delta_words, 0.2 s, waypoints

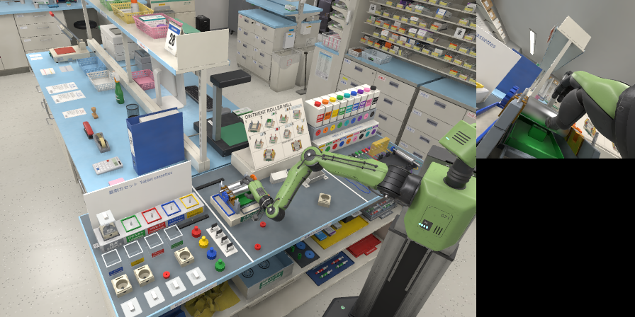R 90 1078 1250, -43 57 70, -30 -82 49, 45, tips 15 17 125, 23 77 125, 6 77 126, -10 40 66. Base. Camera 1209, 3 58 81, 100 -5 0

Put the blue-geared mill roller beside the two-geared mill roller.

R up 34 tipaway 5 cw 3 tipleft 3 open 7t500496500i500504500m500504499r500500500 B500500500
